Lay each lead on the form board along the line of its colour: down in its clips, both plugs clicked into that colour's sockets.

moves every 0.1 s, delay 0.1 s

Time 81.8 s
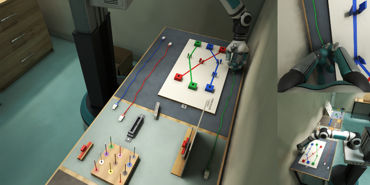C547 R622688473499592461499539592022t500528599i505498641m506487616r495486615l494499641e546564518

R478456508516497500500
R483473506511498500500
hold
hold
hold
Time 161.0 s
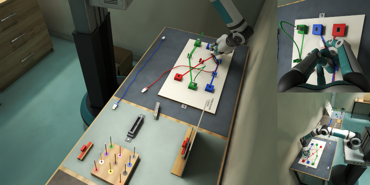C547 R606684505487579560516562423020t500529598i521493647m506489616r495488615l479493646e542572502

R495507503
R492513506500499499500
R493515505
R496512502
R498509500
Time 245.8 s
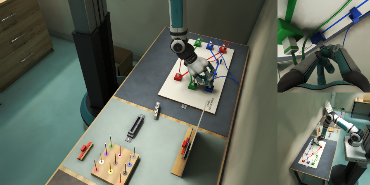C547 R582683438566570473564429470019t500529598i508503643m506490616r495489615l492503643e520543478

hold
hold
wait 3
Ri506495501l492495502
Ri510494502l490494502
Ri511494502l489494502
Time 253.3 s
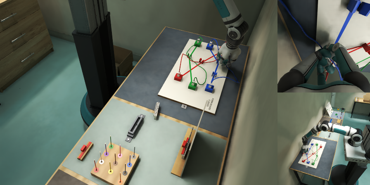C547 R614690482511596524465481592019t500529598i508500643m506490616r495489615l492501643e541558500

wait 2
R498491500497509504500
R497482500494517509500
R497478500493521509500
R496480500492521508500
R496480500491521507500
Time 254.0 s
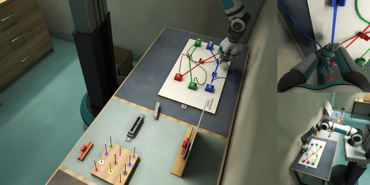C547 R612682482505599512495488599019t500529598i508500643m506490616r495489615l492501643e541550504

R495480500491522506500
R493480499491522505500
R491482498490522505500
R488487497490522504500
R486493499491521503500
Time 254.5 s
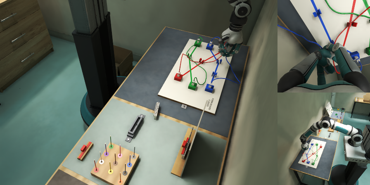C547 R608673480497600493535507593019t500529598i508500643m506490616r495489615l492501643e541540510

R489508503494514502500
R495521507497506501500
R500526512
R504523515
R505515519
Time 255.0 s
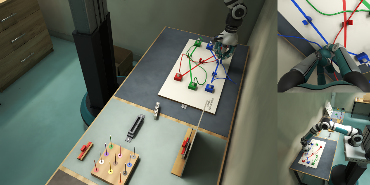C547 R606682485494599488547513587019t500529598i508500643m506490616r495489615l492501643e544546514

R506507521
R506503522
R505502521
R503501513
hold
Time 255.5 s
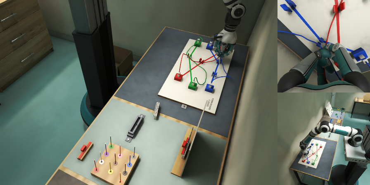C547 R610685495494599488547513587019t500529598i508500643m506490616r495489615l492501643e546548519

hold
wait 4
R499499499
hold
hold
hold
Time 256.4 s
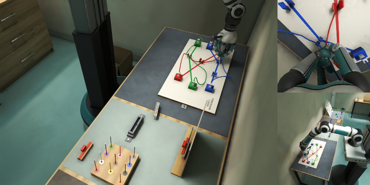C547 R610685495494599488547513587019t500529598i508500643m506490616r495489615l492501643e546548519

R498503499500508500500
R497507498500514500500
R497510498500510500500
R498508499
R499504500
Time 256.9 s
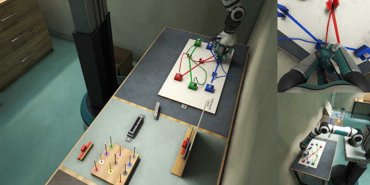C547 R609689495492599489558513580019t500529598i508500643m506490616r495489615l492501643e547551519

Rl517501489
Rl520501487
R499500500l516501490
R499505500l514501491
R499508500500499500500
R497505501500495500500l513501492
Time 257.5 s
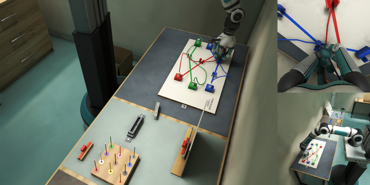C547 R609691495492599489558513580019t500529598i508500643m506490616r495489615l492501643e547554519

R495500502500492499500
R495498503500491499500
R495499504500489500500
R495499505500486500500
R496498506500483500500
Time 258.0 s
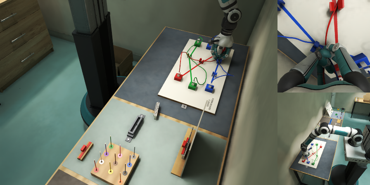C547 R608692497494599488543513589019t500529598i508500643m506490616r495489615l492501643e547552519

R496498506500482500500
R495499506500482500500
R496499506500482500500
R495498509500484500500
R493495515500488500500
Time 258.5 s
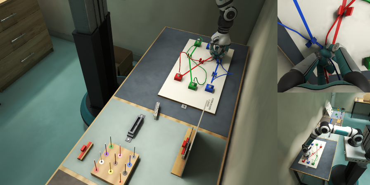C547 R606692501499599487509513599019t500529598i508500643m506490616r495489615l492501643e546548522

R492493518500492500500
R494495511
hold
hold
hold
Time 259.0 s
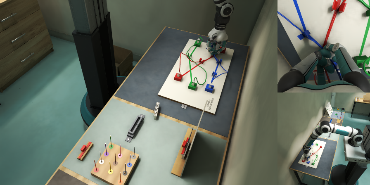C547 R604690506500599486502514599019t500529598i508500643m506490616r495489615l492501643e546544525

R499499500
Ri490500495l510500495
Ri509494501l491494501
hold
Ri510495500l490495500
Ri513495502l489495501
